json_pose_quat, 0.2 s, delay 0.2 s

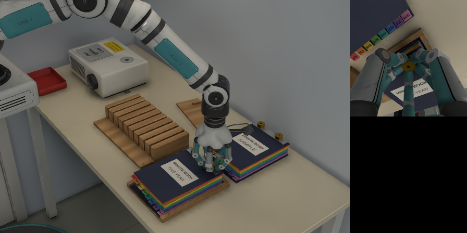R 500 -466 821, 0 0 -100, -100 3 0, 18, tips 0 -17 145, 17 -5 145, 10 14 145, -10 14 145, -17 -5 145. Base. Camera -312 -1234 1756, 54 62 -57, 76 -65 1
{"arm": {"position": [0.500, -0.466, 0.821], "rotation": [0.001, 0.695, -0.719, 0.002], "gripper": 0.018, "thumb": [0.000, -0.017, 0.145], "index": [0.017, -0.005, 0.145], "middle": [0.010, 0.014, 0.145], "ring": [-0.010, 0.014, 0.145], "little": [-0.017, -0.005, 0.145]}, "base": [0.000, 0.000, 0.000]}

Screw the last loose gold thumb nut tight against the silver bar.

{"arm": {"position": [0.501, -0.466, 0.823], "rotation": [0.001, 0.477, -0.879, 0.001], "gripper": 0.005, "thumb": [0.000, -0.018, 0.145], "ring": [-0.010, 0.013, 0.145], "little": [-0.016, -0.005, 0.145]}}
